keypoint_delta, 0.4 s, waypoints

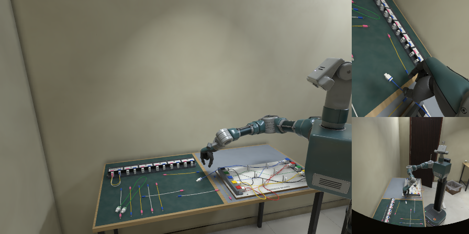R 166 641 1140, 0 100 -1, -67 1 74, 13, tips 15 27 124, 15 67 125, 7 44 74, -10 40 66, -21 39 60. Base. Camera 745, -1 29 96, 100 2 0

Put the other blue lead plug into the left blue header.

R456538485502500507522499509t500500500i500500500m500500499r500500500l499500499 B500500500
